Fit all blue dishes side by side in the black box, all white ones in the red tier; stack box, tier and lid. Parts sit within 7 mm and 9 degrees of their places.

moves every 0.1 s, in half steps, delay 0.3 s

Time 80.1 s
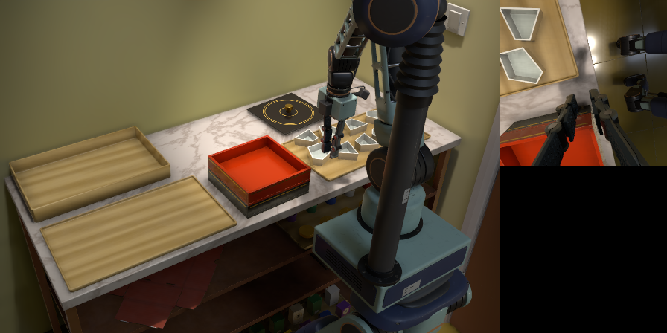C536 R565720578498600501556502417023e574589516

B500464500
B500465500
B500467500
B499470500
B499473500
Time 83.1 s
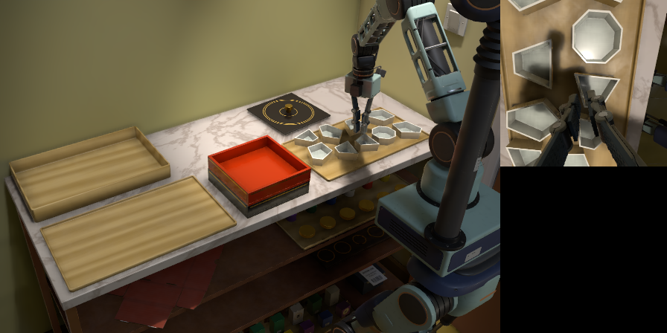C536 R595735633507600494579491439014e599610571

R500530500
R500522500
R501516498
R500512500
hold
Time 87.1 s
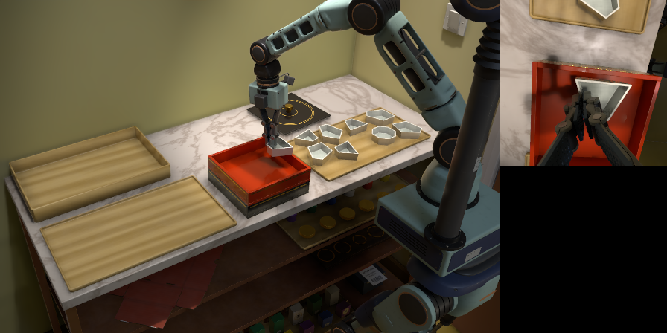C536 R521722590507600495583491445002e573608544

R504514498
R501518498500500497500
R500522500
R500524500
R503524500
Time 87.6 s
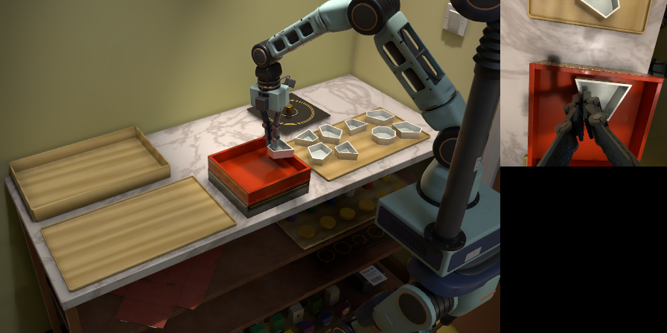C536 R522724590507600495583491445002e573608545

R504524501
R503522503
R502518501
R502512501
R502508501500500500510
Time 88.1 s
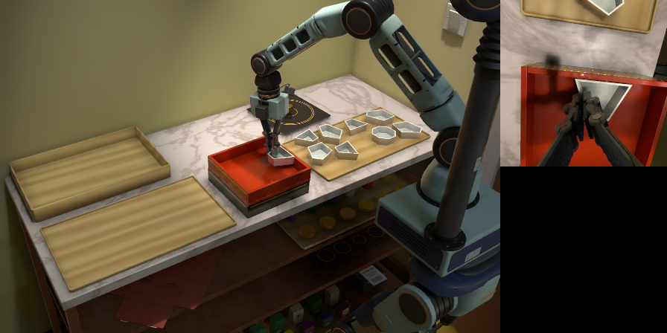C536 R522731590508600495583490445002e571611546

R502504501500500500507
hold
hold
hold
hold
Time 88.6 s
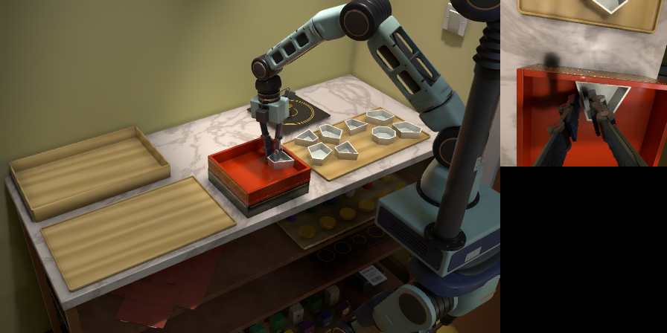C536 R523734590508600494583490445014e570612547

R500480500
R500460500
R503446503
R506446508
R524462525500496500500
R546486545500494500500
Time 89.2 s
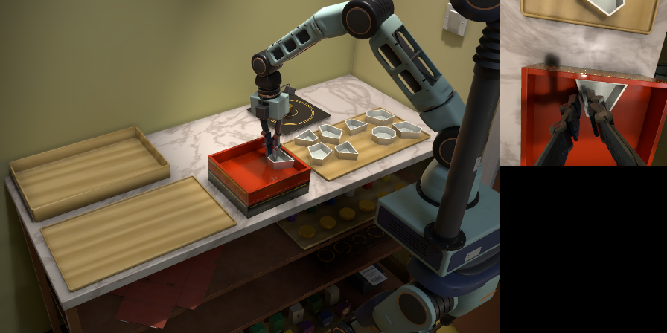C536 R523729590508600495583490445013e571610546

R564500563500492500500
R575500572500488500500
R581500578500488500500
R578500578500488500500
R577502577500488500500
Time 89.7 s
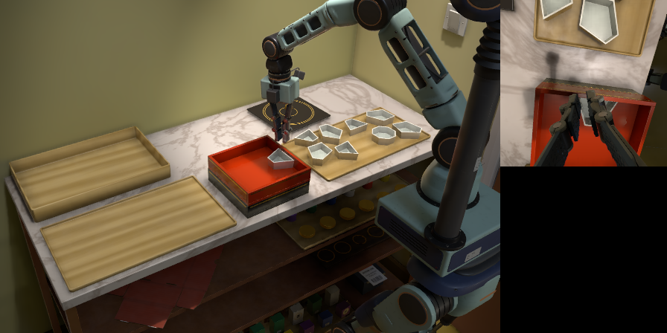C536 R531721599508600495585491449013e578606548

R580502576500488500500
R580500576501488498500
R577500577501490498500
R577502577500490500500
R580502579500488500500
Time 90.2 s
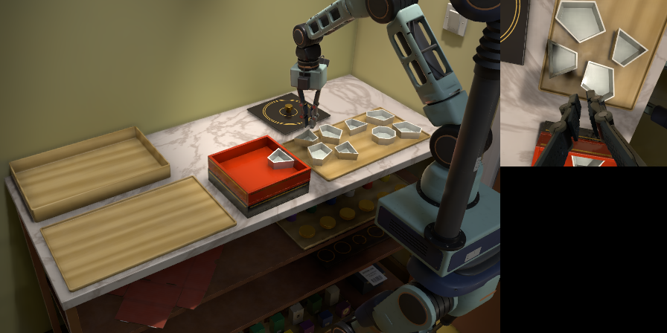C536 R554722620508600496591491459013e586607559

R581500578501488498500
R578500578501488498500
R578502578500488500500
R578504578502488501500
R578514575503488500500
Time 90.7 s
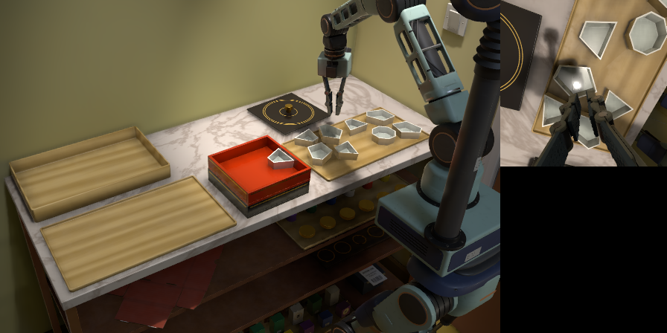C536 R575722642508600496595491469013e594611571

R575530572501490498500
R568546569500490500500
R561554561502490501500
R548548545503492500500
R530532530503496500500
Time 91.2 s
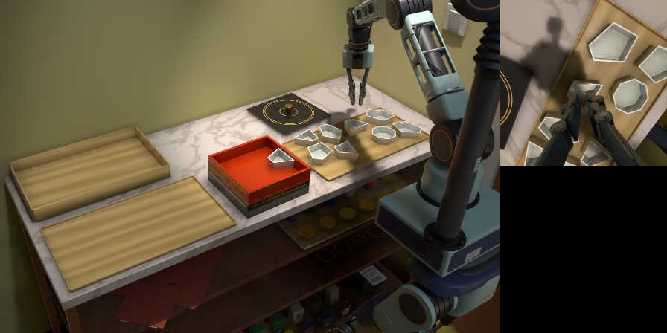C536 R597725663509600497598491480013e604622585

R513516516
hold
hold
hold
R500510500
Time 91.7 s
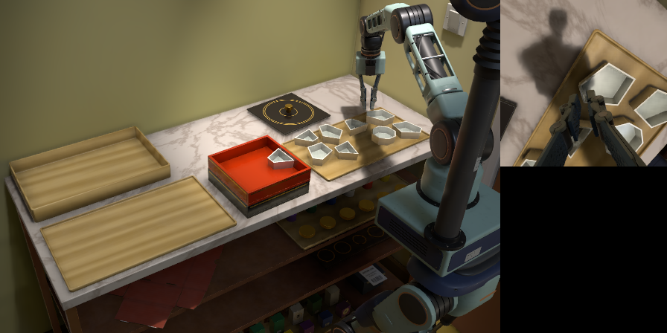C536 R608735674508600498599492486013e610634594

R500522500
R498530499
R498532499
R500530500
R500524500
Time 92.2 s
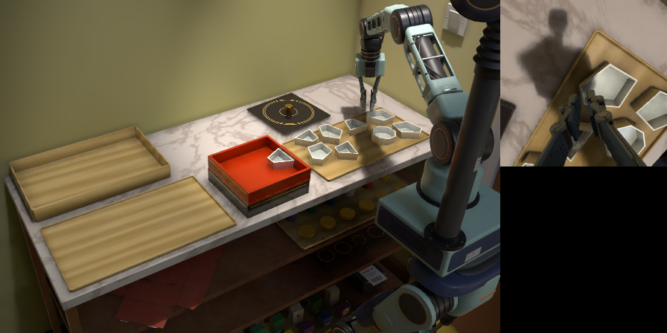C536 R608738674508600498599491486013e610635594

R500516500
R500510500
R500506500
hold
hold
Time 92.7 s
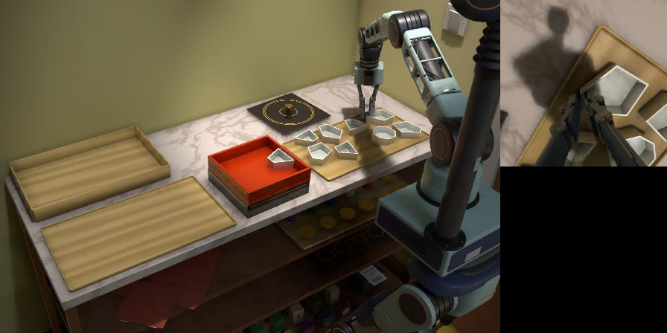C536 R608745674508600498599491486013e609639595

R500500500500500500487
hold
hold
hold
hold
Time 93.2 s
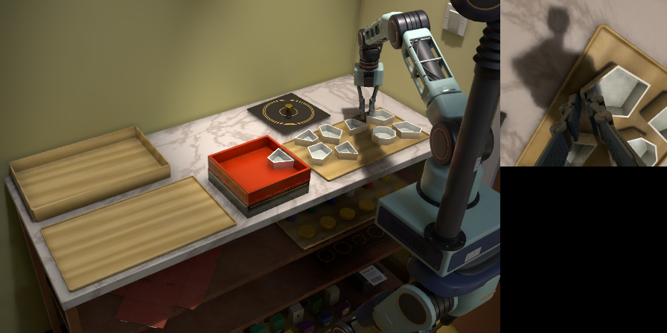C536 R608745674508600498599492486010e609639596

hold
hold
hold
R492478491
R483456480
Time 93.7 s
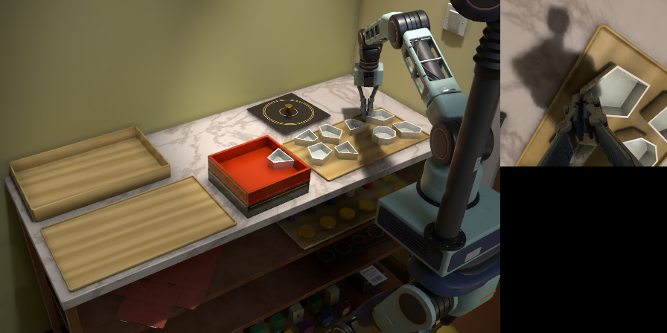C536 R608746674508600498599492486002e609639596

R468434463
R457426449
R449422442
R446426437
R441438430498502499500
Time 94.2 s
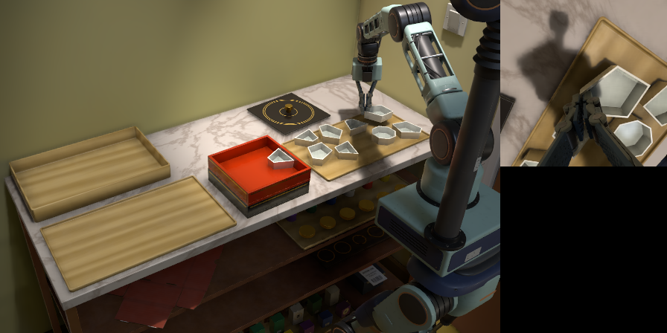C536 R604737669508600499599492486002e607631591

R436454427
R430474421
R430492419
R428500417497502500500
R427500416
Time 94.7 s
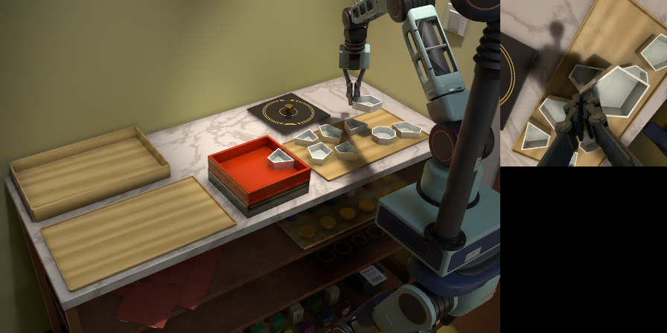C536 R589719651508600499598492485002e601612575

R426500413
R427498416
R427498416
R428500417
R430500419500502500500
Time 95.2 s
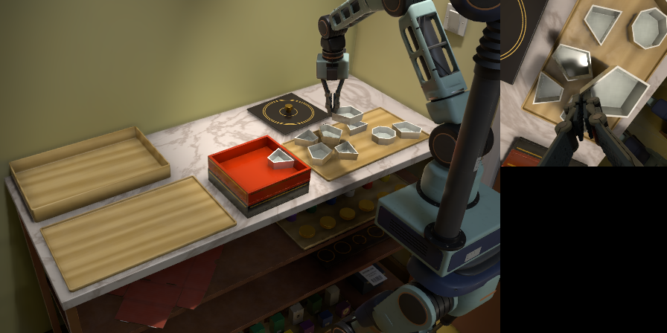C536 R569719628509600499598491484002e594604561

R429500416
R428498415
R428498417497502500500
R430502419
R428506417
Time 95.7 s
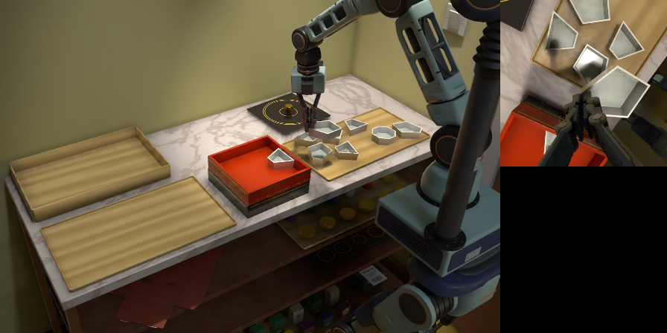C536 R549719605509600499598491483002e588600549

R431510420
R436512427
R454510446
R470508465
R486502486
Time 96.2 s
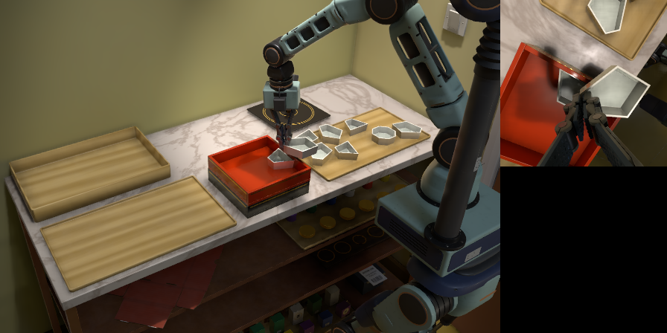C536 R529720582509600498598490482002e581601541

R495500496
hold
R500498500500502500500
R500498500
hold
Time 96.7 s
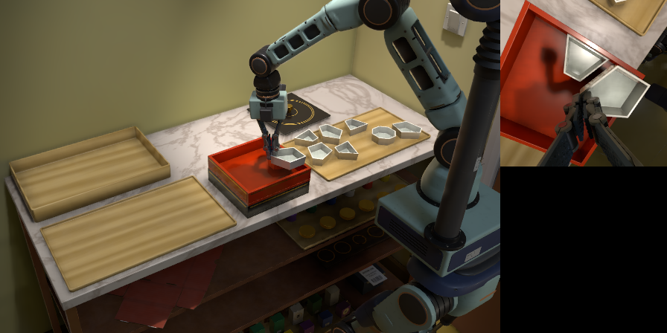C536 R522722573509600498598491482002e577602538

R502500501
R502506501
R502512501
R503518500
R501520498
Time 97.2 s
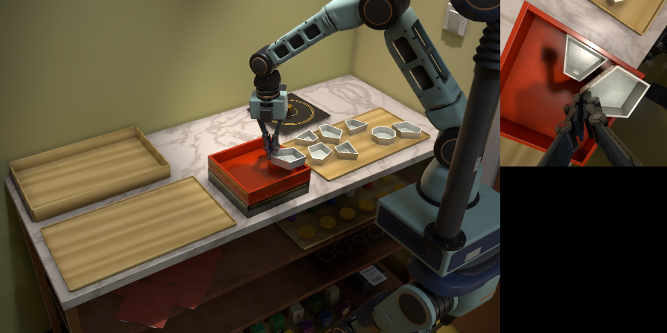C536 R522722573509600498598491481002e577602538

R500522500
R501524498
R504526501
R507524504502500501500
R509520502
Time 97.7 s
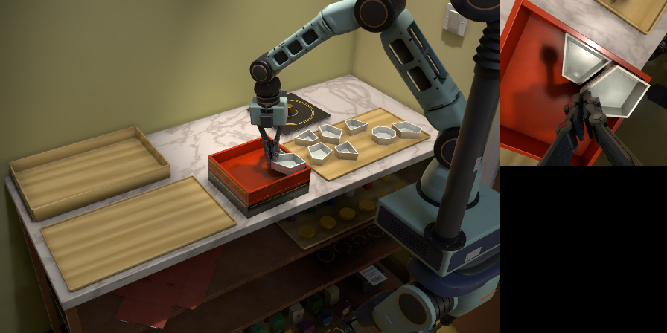C536 R522727573509600498598491481002e575604539

R504516501
R503512500
R503510500500500500510
R502506501500500500507
hold
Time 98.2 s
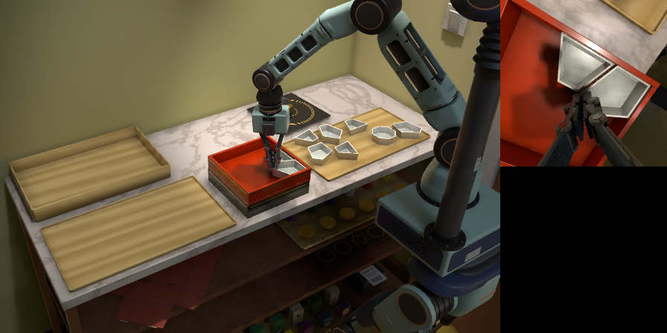C536 R523733574508600498598491481002e573606540

hold
hold
hold
R500476500
R500454500
R503442503
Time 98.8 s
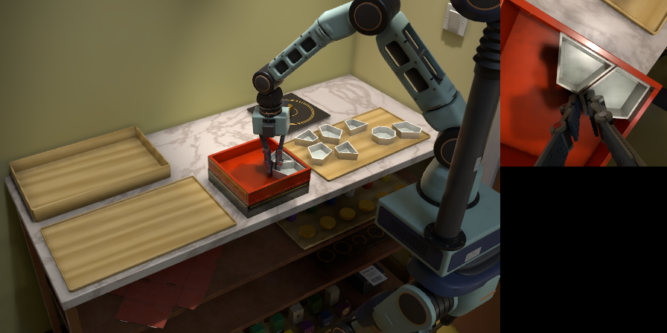C536 R523734574508600498598491481013e573606540

R510450510500496500500
R524468533498490499500
R542488556498486499500
R557498573500480500500
R565502582500476500500
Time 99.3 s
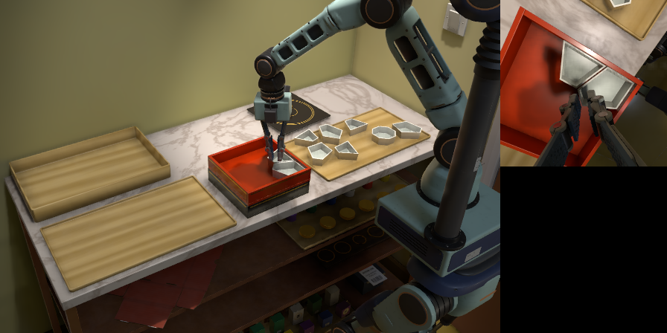C536 R525722576508600499598492484013e578602538

R566512583501478498500
R565524582501478498500
R561540577500478500500
R556552570500480500500
R540548552501486498500
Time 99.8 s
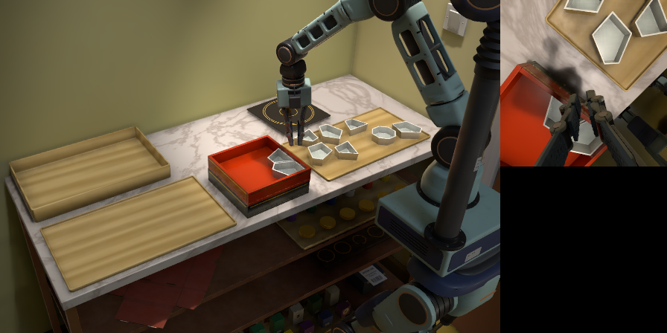C536 R541723597509600500600491503013e585601547

R528538536501490498500
R513518516
R505504504
hold
R500500500
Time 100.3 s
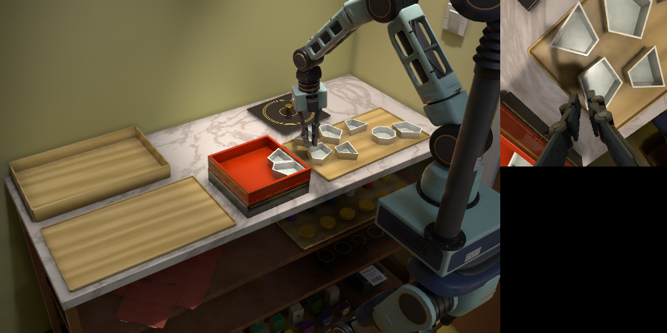C536 R553735611509600500598491517013e586607559

R500502500
R500512500
R500526500
R499534502
R499534502
R500528500
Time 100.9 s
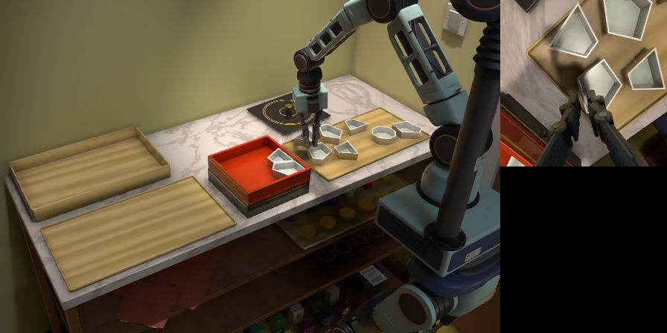C536 R553736612509600501598491517013e586607559

R500522500502500501500
R501516498
R500510500
R500504500
hold
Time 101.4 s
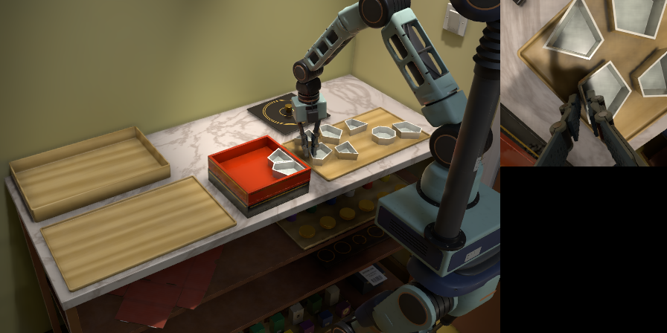C536 R553744612509600501598491517013e583611562

R500500500500500500487
hold
hold
hold
hold
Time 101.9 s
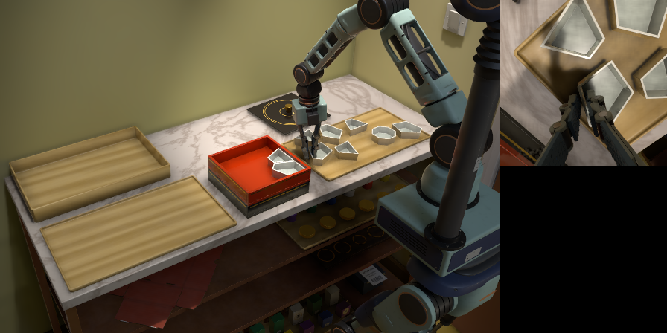C536 R553746612509600501598491517011e582612563

hold
hold
hold
R500482500
R498460499e519480490
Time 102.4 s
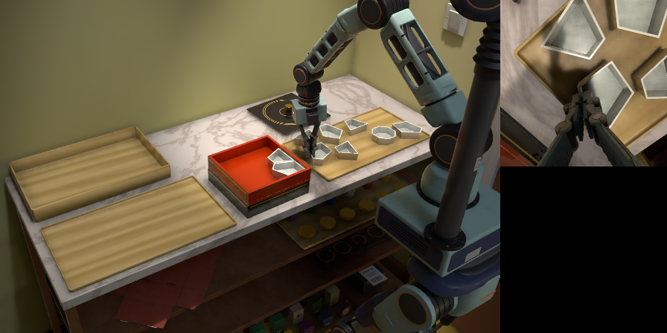C536 R553746612509600501598491517002e582612563

R494432498
R484414494
R459410487500498500500
R438422477
R416444470498498499500
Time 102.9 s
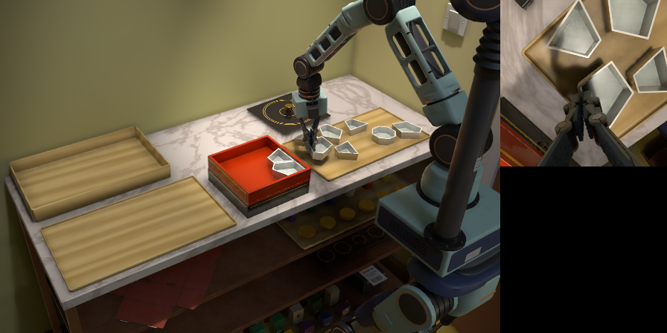C536 R553737612509600502598491517002e586608560

R407470465
R400490464500498500500
R398502463
R403510464500498500500
R413514467
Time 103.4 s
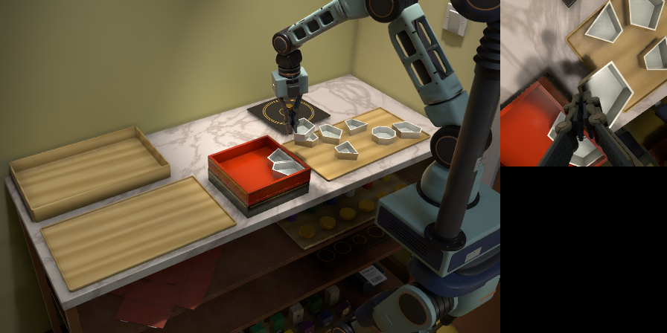C536 R535719605509600501598491518002e583605552

R435510475
R460506485500498503500
R484500494
R496500499
hold
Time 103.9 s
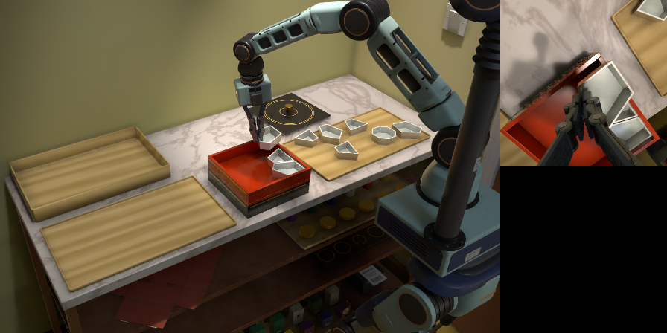C536 R510721596510599501598490520002e570615551

hold
hold
hold
R502498501
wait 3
R500506500
R501512498501500498500
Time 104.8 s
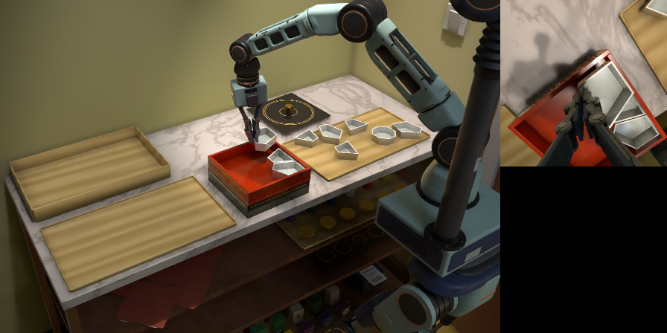C536 R508721595509600501597491521002e569615551

R501516498
R500518500
R500522500
R502524501
R505524504
R505524507
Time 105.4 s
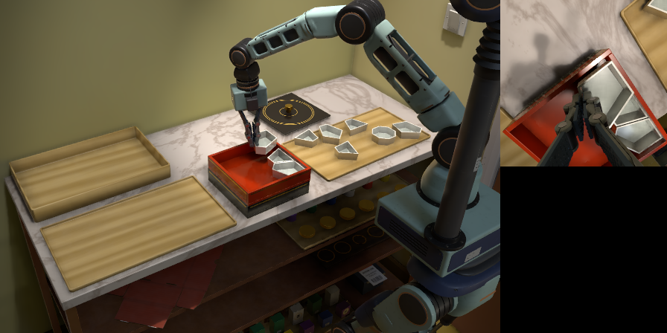C536 R508725595509600502597491521002e568617551

R503522505
R502518504
R502512501
R502508501500500500510
R502504501500500500507
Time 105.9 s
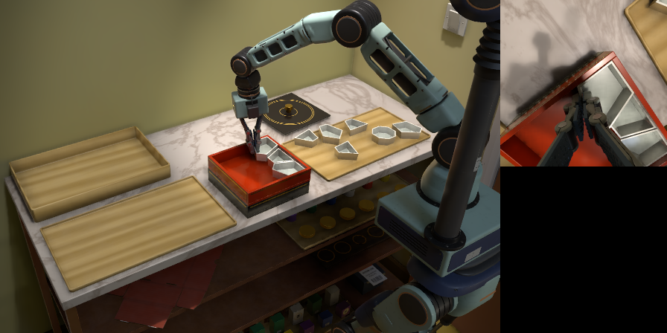C536 R509732596509600502597491521002e566619553

hold
hold
hold
hold
hold
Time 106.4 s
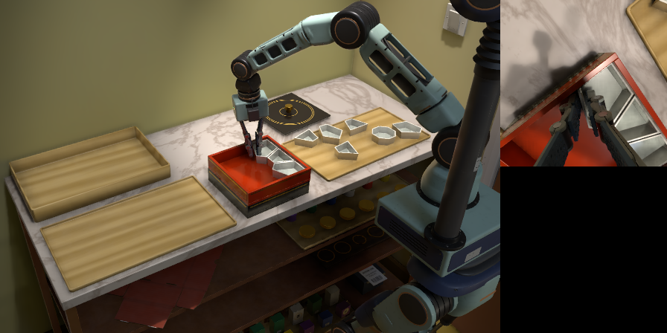C536 R509734596509600502597491520013e566620553

R500484500
R500466500
R503448500
R509442502
R529458509
R554482516500498500500
R579498524500496500500
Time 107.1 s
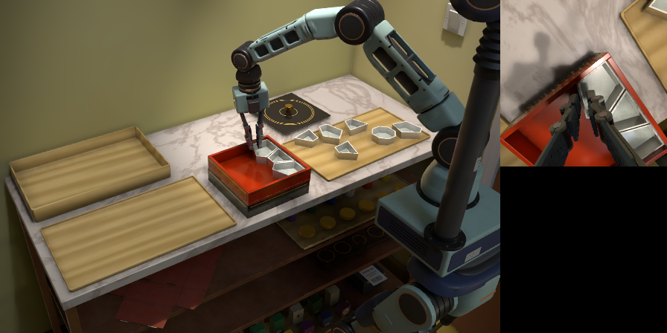C536 R510725596509600502597491520013e568617552

R599500528500496500500
R605500530500496500500
R607500531498496499500
R605500530498494499500
R605504530
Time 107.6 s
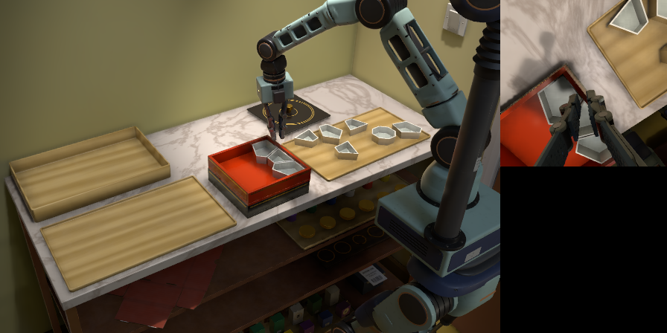C536 R529721602508600502597491523013e579607552

R601516529500496500500
R598532529500496497500
R590546525500496497500
R583554522
R560544516500498500500
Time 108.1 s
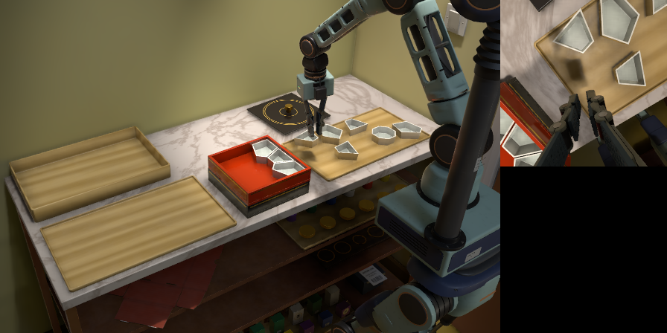C536 R558724610508600502596492527013e593600553

R538528511500498500500
R515512504
R504504501
hold
hold
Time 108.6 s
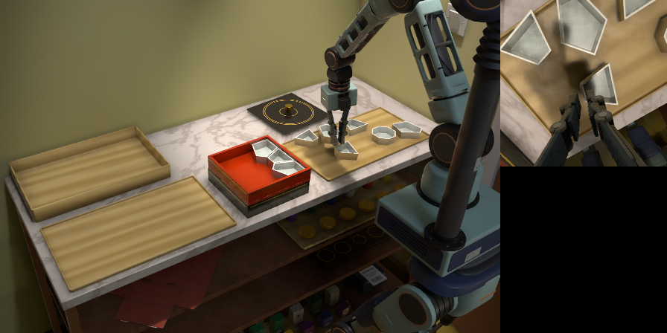C536 R575735615508600502595492529013e598602560

hold
R500512500
R499524502
R499532502
R500534500
R501528498
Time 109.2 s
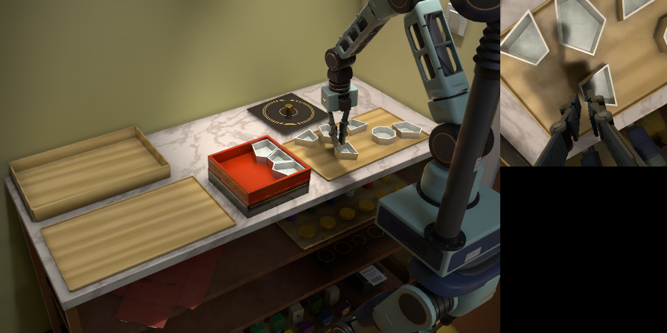C536 R575736615508600502595491530013e597603561

R501524498
R500516500
R500510500
hold
R500502500
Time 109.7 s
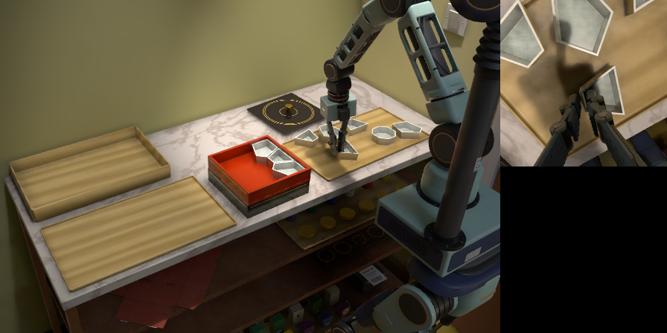C536 R575744615508600502595491530013e594607565

R500500500500500500487
hold
hold
hold
hold
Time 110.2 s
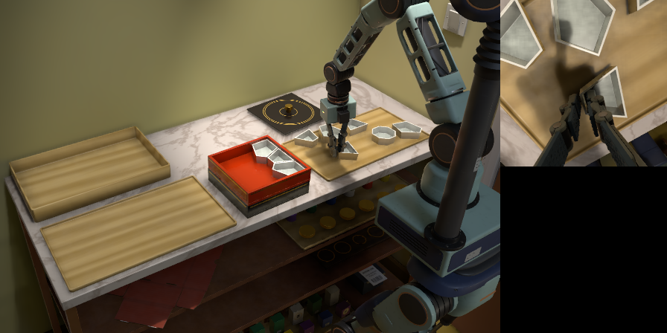C536 R575746615508600502595491529012e594607566

hold
hold
hold
R488474490500508500500
R474448481500516500500
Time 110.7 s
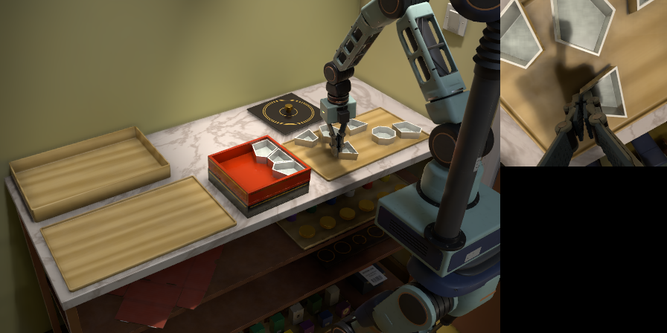C536 R575746615508600502595491530002e594607566

R463428469501524498500
R452416461500530500500
R446416455498534499500
R446424455498534499500
R443450453500536500500
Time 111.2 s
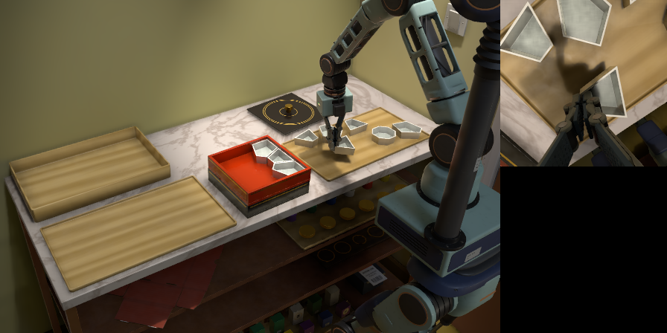C536 R570736611508600502598491518002e594602558

R443476453500538500500
R441490452500538500500
R441498452499536502500
R440500450499538502500
R441500452500538500500
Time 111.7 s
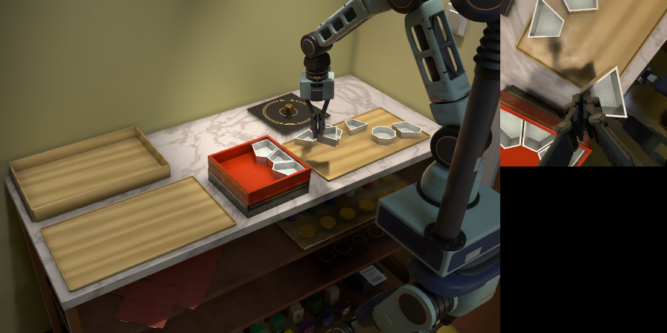C536 R555719598509600499598491484002e592596545

R441500452500538500500
R440500450499540502500
R440502450499538502500
R441504449500538500500
R443508450500538500500
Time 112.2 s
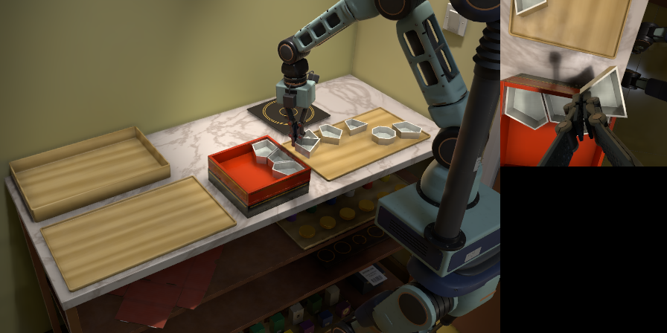C536 R538719584508600496587491451002e585598540

R445512454499536502500
R457512464499528502500
R469508475499520502500
R485504487500510500500
hold
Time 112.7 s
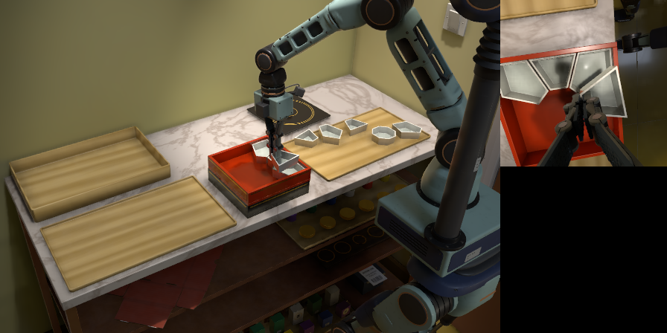C536 R522720571506600493564491423002e577601534

hold
hold
R498504499
R498512499
R500518500
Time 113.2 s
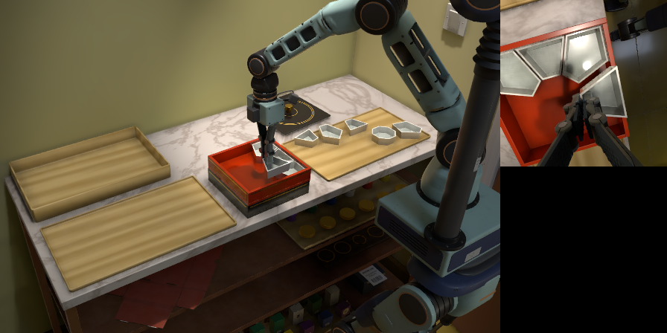C536 R518722567505600492556491418002e575603533

R501520498
R501520498
R501522498
R504526498
R506526499
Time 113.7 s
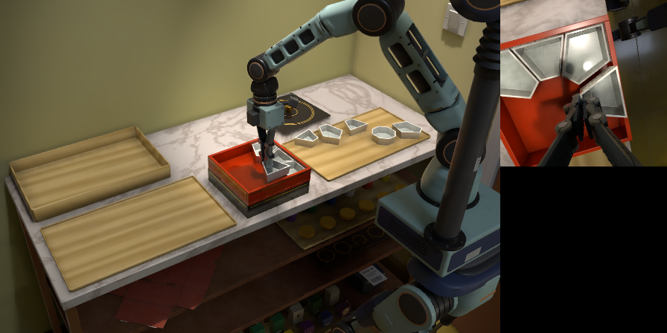C536 R518725567505600492556490418002e573604534

R506522499
R503516500
R501512498
R501510498500500500510
R501506498500500500507
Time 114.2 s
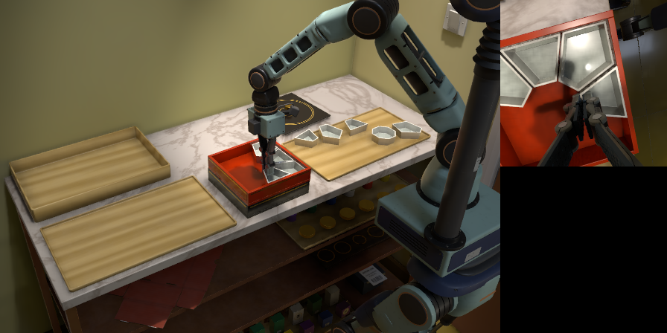C536 R519732567505600492556491418002e571606535

hold
hold
hold
hold
hold
